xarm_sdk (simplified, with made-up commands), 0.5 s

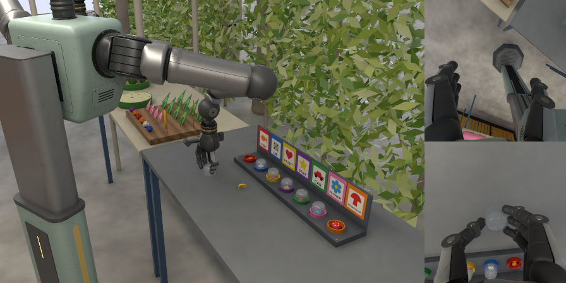R 386 -249 69, 2 4 -100, 50 86 4, 38, tips 0 -26 145, 23 21 146, 0 29 147, -23 21 145. L 299 262 460, -1 -1 -100, 1 -100 1, 126, tips 0 76 145, 23 -74 147, 0 -74 147, -23 -74 147. Base. Camera -659 -998 780, 74 52 -43, 57 -82 -2
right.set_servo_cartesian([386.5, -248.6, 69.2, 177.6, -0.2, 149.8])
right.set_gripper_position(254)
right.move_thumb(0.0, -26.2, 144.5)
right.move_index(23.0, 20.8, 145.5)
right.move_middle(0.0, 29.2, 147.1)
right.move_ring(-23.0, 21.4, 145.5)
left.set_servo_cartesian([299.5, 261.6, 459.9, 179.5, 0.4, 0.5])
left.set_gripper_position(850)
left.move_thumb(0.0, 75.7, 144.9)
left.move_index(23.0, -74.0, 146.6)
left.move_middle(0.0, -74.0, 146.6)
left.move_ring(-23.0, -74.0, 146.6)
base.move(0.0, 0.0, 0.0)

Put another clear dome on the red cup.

right.set_servo_cartesian([484.9, -276.3, 108.7, 177.7, -0.3, 149.7])
right.set_gripper_position(155)
right.move_thumb(0.0, -20.0, 143.2)
right.move_index(23.0, 20.2, 145.4)
right.move_middle(0.0, 19.3, 145.0)
right.move_ring(-23.0, 21.0, 145.4)
left.set_servo_cartesian([299.7, 261.7, 459.8, 179.5, 0.4, 0.5])
base.move(0.1, 0.0, 0.0)
